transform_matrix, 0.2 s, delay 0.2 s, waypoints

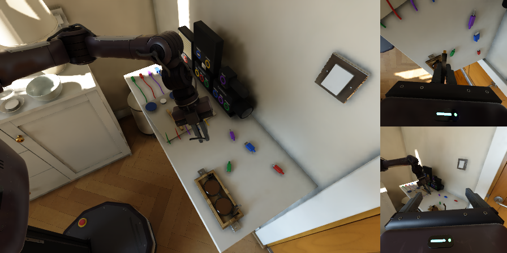R 444 -315 339, 66 74 -11, 75 -65 13, 110. L 585 30 118, 16 -50 -85, 90 -28 34, 10. Base. Camera 422 -266 662, 21 53 -82, 92 -40 -2
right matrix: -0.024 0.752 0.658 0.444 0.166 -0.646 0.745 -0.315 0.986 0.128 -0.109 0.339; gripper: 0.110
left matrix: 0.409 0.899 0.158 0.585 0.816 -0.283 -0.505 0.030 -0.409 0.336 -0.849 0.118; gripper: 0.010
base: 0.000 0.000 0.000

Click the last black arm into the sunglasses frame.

right matrix: -0.026 0.752 0.658 0.443 0.167 -0.646 0.745 -0.315 0.986 0.129 -0.109 0.340
left matrix: 0.009 0.998 0.061 0.574 0.684 0.038 -0.728 -0.030 -0.729 0.049 -0.683 0.111; gripper: 0.000
